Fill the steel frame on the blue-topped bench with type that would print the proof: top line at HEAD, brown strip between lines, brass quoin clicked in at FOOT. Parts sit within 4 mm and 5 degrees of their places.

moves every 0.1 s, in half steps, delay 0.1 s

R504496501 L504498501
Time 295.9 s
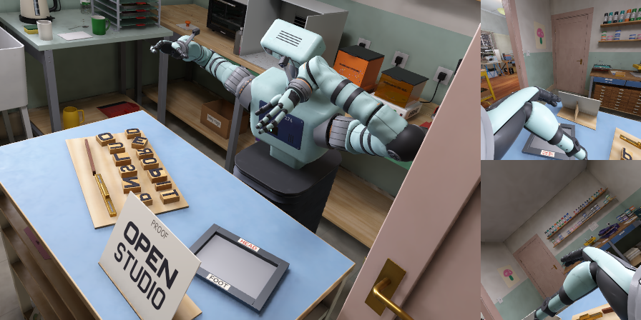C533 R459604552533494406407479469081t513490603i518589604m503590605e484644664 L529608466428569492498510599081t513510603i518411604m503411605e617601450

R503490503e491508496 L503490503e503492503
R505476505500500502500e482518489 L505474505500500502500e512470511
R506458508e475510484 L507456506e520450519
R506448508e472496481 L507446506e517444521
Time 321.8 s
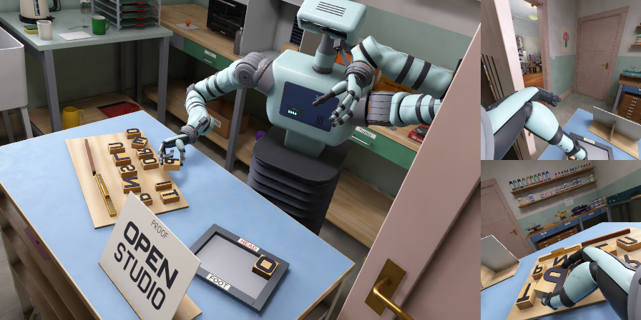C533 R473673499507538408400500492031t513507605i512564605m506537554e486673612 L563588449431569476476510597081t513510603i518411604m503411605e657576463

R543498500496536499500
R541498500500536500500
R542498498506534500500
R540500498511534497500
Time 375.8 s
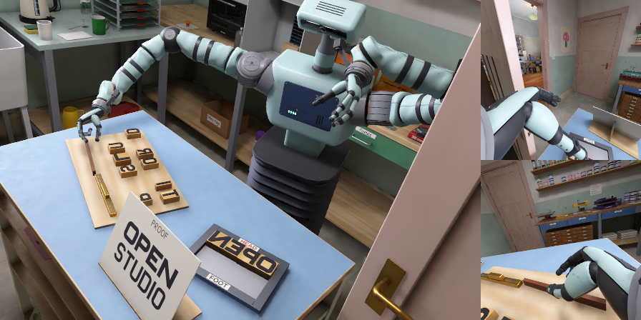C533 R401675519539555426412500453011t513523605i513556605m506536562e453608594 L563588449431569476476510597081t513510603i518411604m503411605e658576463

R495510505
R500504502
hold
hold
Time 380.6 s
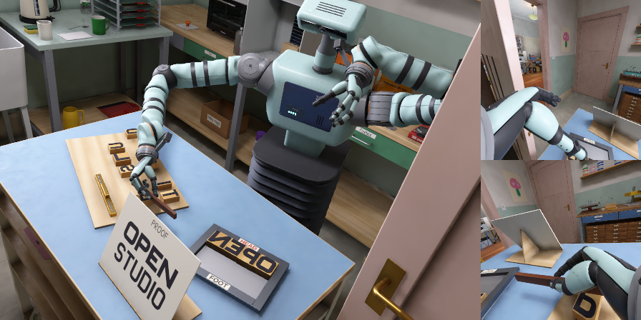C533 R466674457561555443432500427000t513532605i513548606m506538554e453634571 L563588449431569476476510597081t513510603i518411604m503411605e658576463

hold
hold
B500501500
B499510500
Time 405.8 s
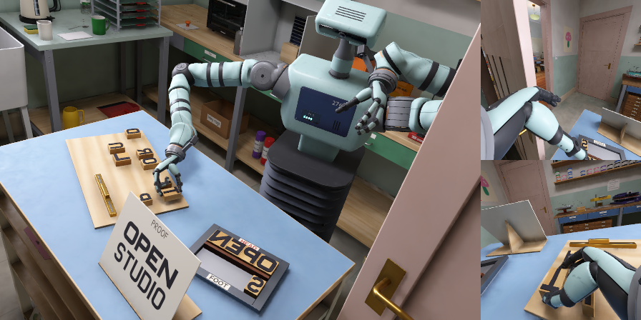C533 R475679474541558429414500450030t513509604i512567605m505536557e467633586 L576588444431569476476510597081t513510603i518411604m503411605e671576458

R544458447
R560478426500498500500e499528421
R568490418500496500500m500500498
R568496418500494500500
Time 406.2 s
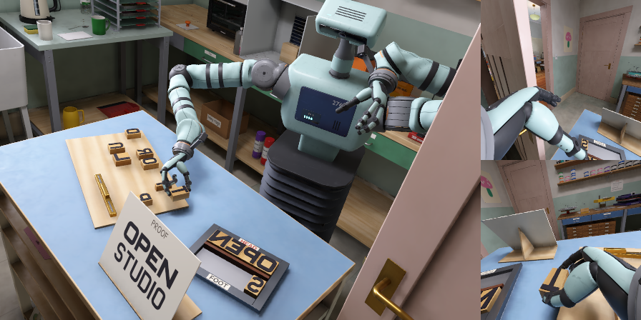C533 R486672460542557430414500448029t513509604i512567605m505536555e466637571 L576588444432569476476510597081t513510603i518411604m503411605e671576458

R567498420500490500500
R567498420500486500500e523522409
R565496419500482500500m500501499e525508409
R563498419500478500500e529500410
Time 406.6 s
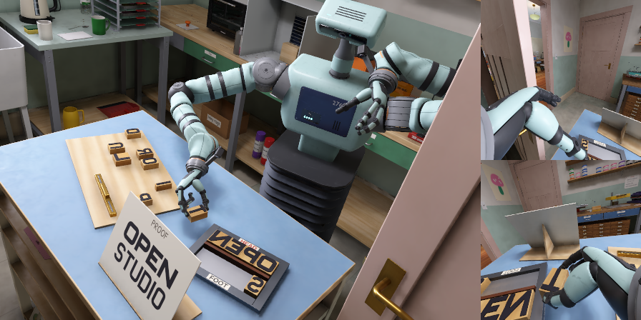C533 R501673442549558434420501441030t513509604i512567605m505537554e471643551 L576588444432569476476510597081t513510603i518411604m503411605e671576458

R562498418500474500500e530490411
R562498417500472500500e535478410
R564500417498470500500e542466405
R563502419498468500500
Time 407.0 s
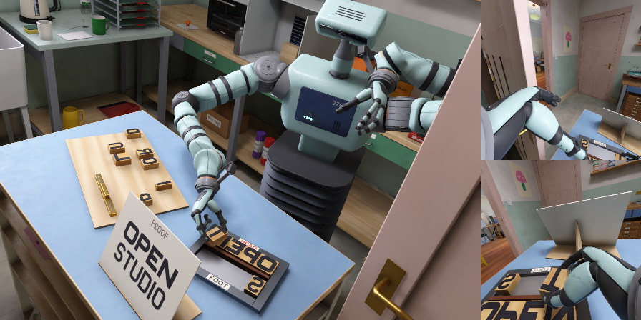C533 R515673423561558446433501425030t513509604i512567605m505538553e479638531 L576588444432569476476510597081t513510603i518411604m503411605e671576458

R557506428500470500500
R546510439500476500500
R526510461500486502500
R507506481498496501500
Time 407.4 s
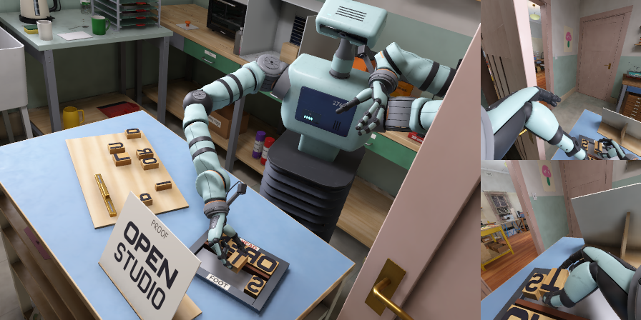C533 R528676408572557460451501413030t513509604i512567605m505538553e492623512 L577588443431569476476510597081t513510603i518411604m503411605e671576458

R501506494498498501500
R502502500
hold
R501498504
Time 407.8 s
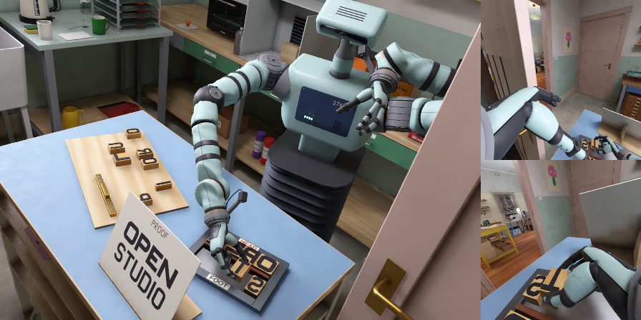C533 R528678406572558461452500412030t513509604i512567605m505538553e495620509 L577588444431569476476510597081t513510603i518411604m503411605e671576458

hold
hold
hold
hold
R502498507
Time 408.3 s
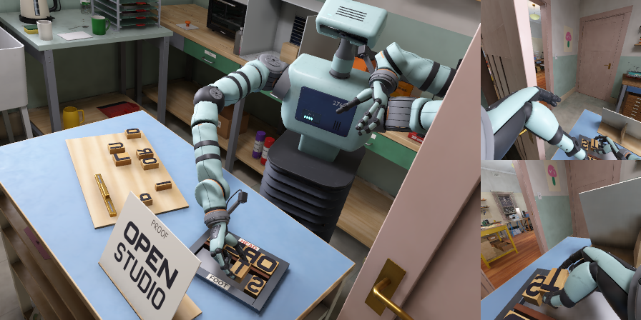C533 R528678406572558461452500412030t513509604i512567605m505538553e495621509 L577588444431569476476510597081t513510603i518411604m503411605e671576458

R501498511
hold
R500496506
hold
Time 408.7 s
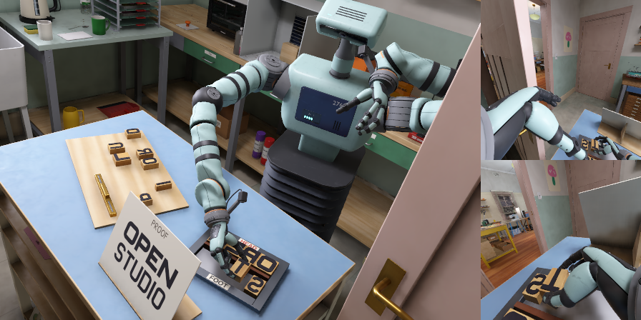C533 R528678407572558461452500412030t513509604i512567605m505538553e494622510 L577588444431569476476510597081t513510603i518411604m503411605e671576458

hold
R510504500
R516510496
R516512496
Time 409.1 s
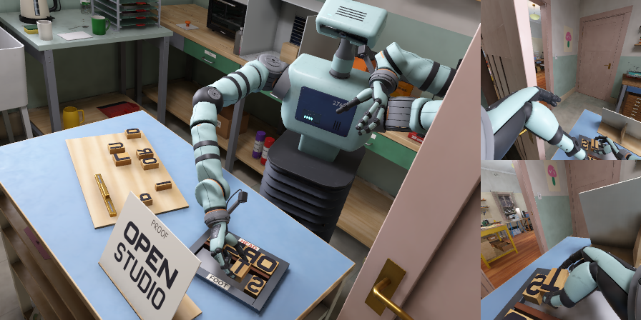C533 R529679406572558461452500412030t513509604i512567605m505538553e496622508 L577588444431569476476510597081t513510603i518411604m503411605e671576458

R511510499t499514499i502485498
R508510500
R506510501
R503510505
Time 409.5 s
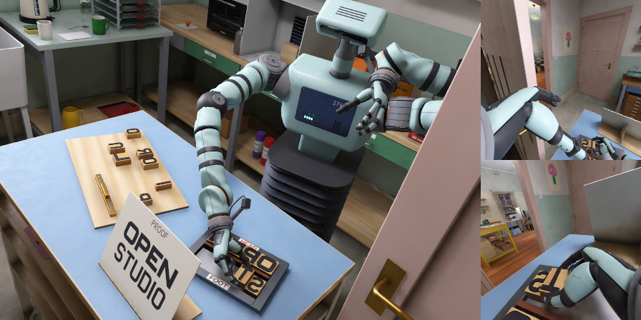C533 R531682405572558461452500412030t511509604i512566605m505538553e499624507 L577588444431569476476510597081t513510603i518411604m503411605e671576458

R503510505t501512499i501489498
R503508505t501504500i501496500
R503504505t500499500i500501500
Rt500499500i500502500
